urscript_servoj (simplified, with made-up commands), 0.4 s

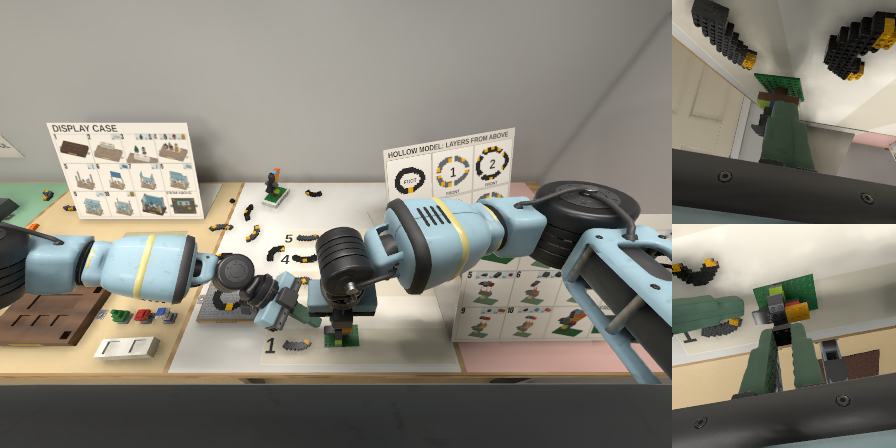R joints 98 16 -98 117 -103 85 101, 324 -10 109, -1 0 -100, 2 -100 0, 14. L joints 96 40 -119 108 134 -26 97, 344 48 45, -22 -75 -62, 96 -28 -1, 0. Torso joints 471. Base. Head 0 48. Camera 149 0 589, 67 0 -74, 0 -100 0
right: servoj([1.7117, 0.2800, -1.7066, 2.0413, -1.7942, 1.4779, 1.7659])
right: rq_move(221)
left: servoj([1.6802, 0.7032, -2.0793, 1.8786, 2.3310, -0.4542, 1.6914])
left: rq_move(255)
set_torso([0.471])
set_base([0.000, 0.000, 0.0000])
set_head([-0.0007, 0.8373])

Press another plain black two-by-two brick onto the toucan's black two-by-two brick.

right: servoj([1.6769, 0.2870, -1.7394, 2.0249, -1.8425, 1.4518, 1.7451])
right: rq_move(255)
left: servoj([1.6241, 0.6446, -2.0838, 1.8370, 2.3111, -0.3954, 1.6985])
